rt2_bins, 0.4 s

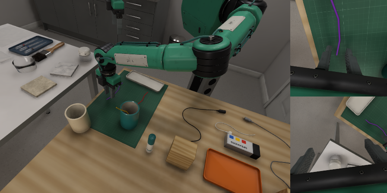R 578 2 1053, 0 0 -100, 0 100 0, 110. L 665 229 832, 0 1 -100, -52 85 1, 30. Camera 732 781 1365, -30 -65 -70, -94 32 10

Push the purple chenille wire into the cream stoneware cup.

0 128 128 128 128 128 128 0 128 128 126 128 128 128 186
